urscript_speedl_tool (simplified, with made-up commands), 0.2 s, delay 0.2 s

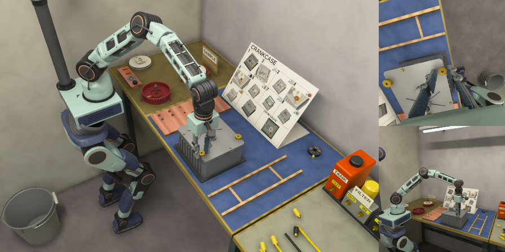R 47 926 822, 0 100 0, -84 0 -54, 34. Base. Camera 1061, 0 70 72, 100 0 0

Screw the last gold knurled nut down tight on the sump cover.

speedl(in_tool([-0.001, 0.001, 0.003, 0.00, 0.00, -2.10]), a=5)
rq_move(193)
set_base([0.000, 0.000, 0.00])
